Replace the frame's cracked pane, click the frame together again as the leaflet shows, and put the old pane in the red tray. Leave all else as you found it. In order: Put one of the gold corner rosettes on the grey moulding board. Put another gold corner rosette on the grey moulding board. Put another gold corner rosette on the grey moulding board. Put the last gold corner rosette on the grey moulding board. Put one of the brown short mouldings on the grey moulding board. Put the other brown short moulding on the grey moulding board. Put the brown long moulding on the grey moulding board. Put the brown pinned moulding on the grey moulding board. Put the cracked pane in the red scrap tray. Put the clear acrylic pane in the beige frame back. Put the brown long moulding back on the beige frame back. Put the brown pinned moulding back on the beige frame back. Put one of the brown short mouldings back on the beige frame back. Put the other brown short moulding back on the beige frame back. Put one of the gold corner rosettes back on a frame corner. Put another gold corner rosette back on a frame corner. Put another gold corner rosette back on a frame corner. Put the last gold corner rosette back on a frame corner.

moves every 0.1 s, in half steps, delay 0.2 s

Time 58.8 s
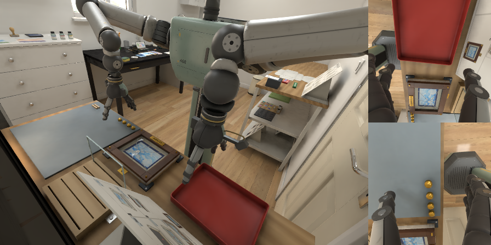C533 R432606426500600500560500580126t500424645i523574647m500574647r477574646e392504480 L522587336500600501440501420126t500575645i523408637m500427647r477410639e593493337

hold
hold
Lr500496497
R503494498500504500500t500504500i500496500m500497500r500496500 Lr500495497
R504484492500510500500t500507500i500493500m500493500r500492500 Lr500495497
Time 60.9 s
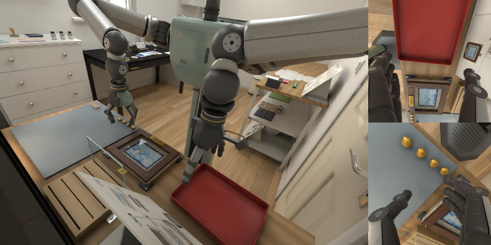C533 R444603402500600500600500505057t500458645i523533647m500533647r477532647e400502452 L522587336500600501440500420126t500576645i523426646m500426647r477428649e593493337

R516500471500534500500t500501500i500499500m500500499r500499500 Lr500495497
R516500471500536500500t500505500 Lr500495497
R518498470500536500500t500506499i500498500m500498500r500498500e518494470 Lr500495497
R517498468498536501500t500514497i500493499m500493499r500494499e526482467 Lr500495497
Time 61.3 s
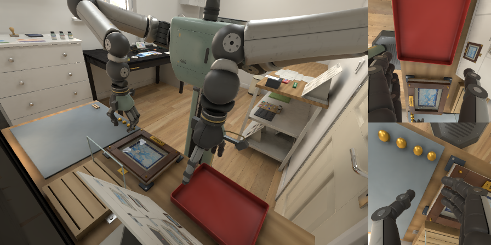C533 R448603394500600500597500476048t500464645i523530647m500529646r477529646e403504444 L523587336500600501440501420126t500576645i523426646m500426647r477428649e593493337

R515498470498534501500t500502500i500501500m500501500r500501500e527482469 Lr500495497
R516498471500534500500 Lr500495497
R514504475500528500500 Lr500495497
R510516483498518501500i500502500 Lr500495497
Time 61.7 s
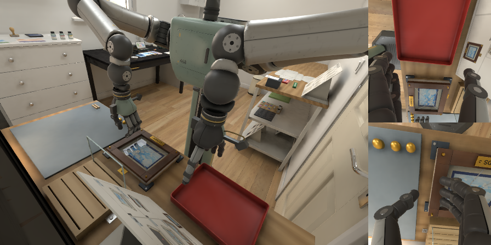C533 R451603388500600500589500454036t500472644i523526646m500526646r477526646e408501439 L523587335500600501440501420126t500576645i523426646m500426647r477429649e593493337

R504518492497510500500 Lr500495497
R501508502499504498500 Lr500495497
Lr500495497
R501498504500500500500 Lr500495497
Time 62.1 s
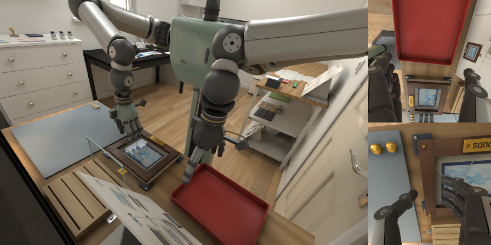C533 R453606383500600500580500440045t500468645i523530647m500531646r477530647e410504435 L523587335500600501440501420126t500576645i523426646m500426647r477429650e593493337

R501498502 Lr500495497
R501506502t500503500i500496500m500497500r500497500 Lr500495497
R500520503t500505500i500495500m500496500r500495500 Lr500495497
R499526506i500495500 Lr500495497
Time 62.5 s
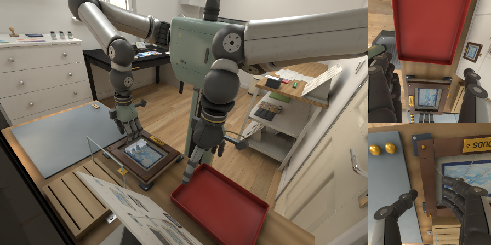C533 R453606384500600500580500440045t500468645i523530647m500531646r477530647e410504434 L523587335500600501440500420126t500576645i523426646m500426647r477429650e593493337

R501520504t500505500i500495500m500496500r500495500 Lr500495497
R500510503t500505500i500495500m500496500r500495500 Lr500495497
R500502503t500505500i500495500r500495500 Lr500495497
Rt500505500i500495500m500496500r500495500 Lr500495497
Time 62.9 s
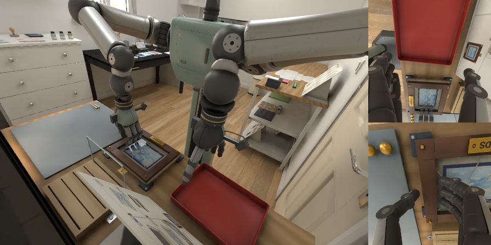C533 R453611384500600500580500440037t500473645i523525647m500527646r477525647e410507434 L523587335500600501440501420126t500576645i523426646m500426647r477429650e593493337

Rt500505500i500495500m500496500r500495500 Lr500495497
Rt500505500i500495500r500495500 Lr500495497
Rt500499500i500499500m500496501r500499500 Lr500495497
Rt500499500m500496501 Lr500495497
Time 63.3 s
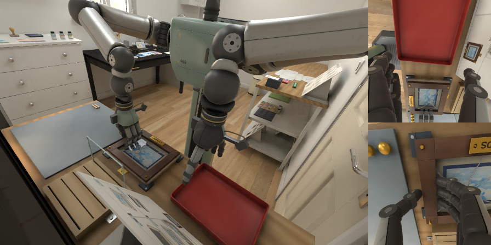C533 R453611384500600500580500440027t500478645i523520647m500522646r477520647e410507434 L523587335500600501440501420126t500576645i523426646m500426647r477430650e593493337

Ri500500499m500496500r500501499 Lr500495497
Rm500494500 Lr500495497
Rt500505498i500497499m500498499r500497499 Lr500495497
Rt500512496i500493499m500495498r500493499 Lr500495497
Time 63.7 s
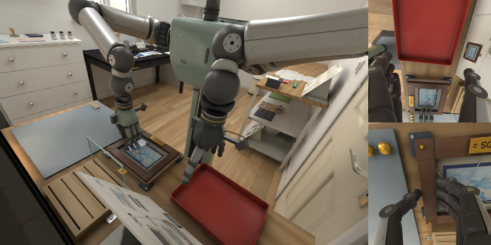C533 R453611384500600500580500440025t500476645i523520647m500519647r477520646e410507434 L523587335500600501440501420126t500576645i523426646m500426647r477430650e593493337

Rt500518494i500490498m500492497r500490498 Lr500495497
Rt500518493i500491497m500491496 Lr500495497
Ri500491497m500490497r500491497 Lr500495497
Lr500495497
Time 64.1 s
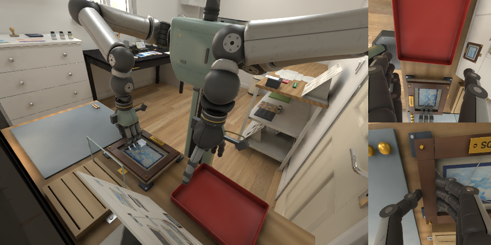C533 R453611384500600500580500440022t500479645i523518647m500518647r477518646e410507434 L523587335500600501440501420126t500576645i523426646m500426647r477430650e593493337

R498498504t500516494 Lr500495497
Ri500490497 Lr500495497
Lr500495497
Lr500495497
Lr500494496
Lr500494496
R500490503 Lr500494496
R500480503 Lr500495497
R500476503 Lr500495497
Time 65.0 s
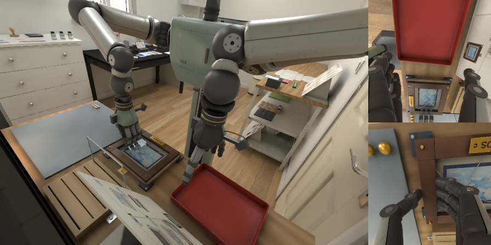C533 R453611384500600500580500440022t500479644i523518647m500518647r477518646e410507434 L523587335500600501440501420126t500576645i523426646m500426647r477430650e593493337

R500476503 Lr500495497
R500476503 Lr500495497
R498476501 Lr500495497
R493470500 Lr500495497
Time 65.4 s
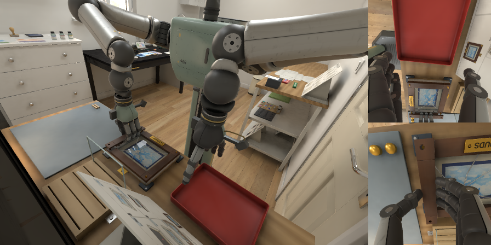C533 R453606384500600500580500440022t500479645i523518647m500518647r477518646e409504435 L523587335500600501440501420126t500576645i523426646m500426647r477430650e593493337

R480464499e498476514 Lr500493496
R448476493e491482521 Lr500495497
R418492487e484494526 Lr500494496
R402498486 Lr500495497
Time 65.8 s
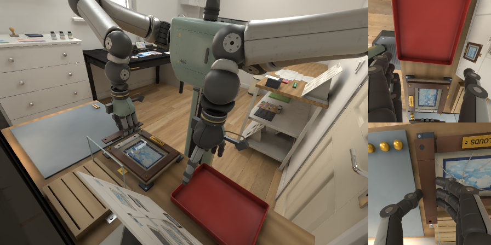C533 R448600383500600500580500440022t500479645i523518647m500518647r477518646e408500439 L523587335500600501440500420126t500576645i523426646m500426647r477430650e593493337

R401500485 Lr500495497
R404498485501500502500 Lr500495497
R404498485 Lr500495497
R404498485 Lr500495497
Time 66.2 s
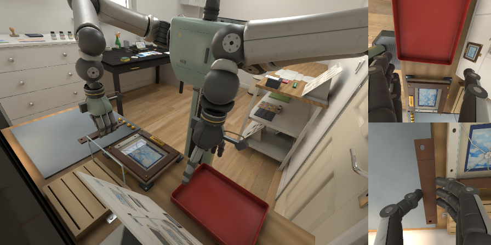C533 R426600379500600501580500440022t500479645i523518647m500518647r477518646e405501444 L522587336500600501440501420126t500576645i523426646m500426647r477430650e593493337

R405500487 Lr500495497
R405502484e505504489 Lr500495497
R411508485 Lr500495497
R437530491 Lr500494496
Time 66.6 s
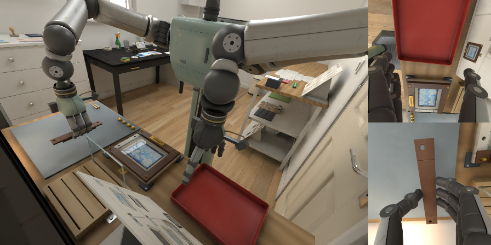C533 R405600375500600501580500440022t500479645i523518647m500518647r477518646e404502444 L522587336500600501440500420126t500576645i523426646m500426647r477430650e593493337

R466554497 Lr500494496
R487558499i500490496r500490496 Lr500494496
R497548502 Lr500495497
R501532502 Lr500495497
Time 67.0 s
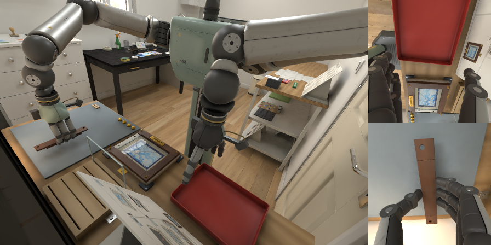C533 R395608374500600501580500440022t500479645i523518647m500518647r477518646e404506442 L522587335500600501440501420126t500576645i523426646m500426647r477430650e593493337

R502518503 Lr500495497
R501506502 Lr500495497
Lr500495497
R501500502 Lr500495497
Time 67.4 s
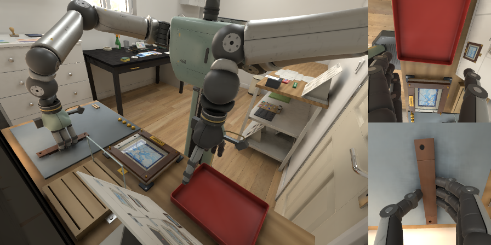C533 R395615374500600501580501440022t500479645i523518646m500518647r477518646e404511441 L523587336500600501440500420126t500576645i523426646m500426647r477430650e593493337

Lr500493496
Rt500512497i500493498m500493498r500493498 Lr500495497
Rt500504499i500497499m500498499r500498499 Lr500494496
R501498502t500500499i500501500m500501500r500501500 Lr500495497
Rt500500499 Lr500495497
Rt500500499i500501500m500501500r500501500 Lr500495497
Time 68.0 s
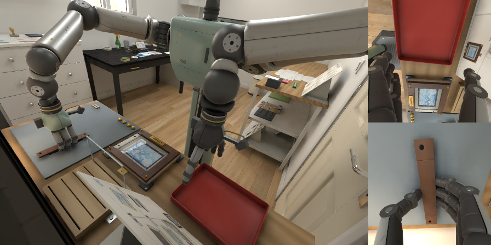C533 R395615374500600500580501440023t500478645i523518646m500518647r477518646e404511441 L522587336500600501440501420126t500576645i523426646m500426647r477430650e593493337

Rt500499500i500501500m500501500r500501500 Lr500495497
R501496502t500498500i500503500m500504500r500503500 Lr500495497
R501488502t500493500i500508500m500510500r500507500 Lr500495497
R502478503t500490500i500510500m500511500r500510500 Lr500495497
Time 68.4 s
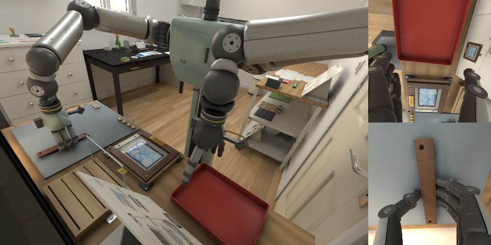C533 R395615374500600501580501440026t500476645i523520646m500519647r477520646e404511441 L522587336500600501440501420126t500576645i523426646m500426647r477430650e593493337

R505456507t500493500 Lr500495497
R516438508i500505500m500504500e504462509 Lr500494496
R547452518t500499500e500466514 Lr500494496
R579476532e494482519 Lr500494496
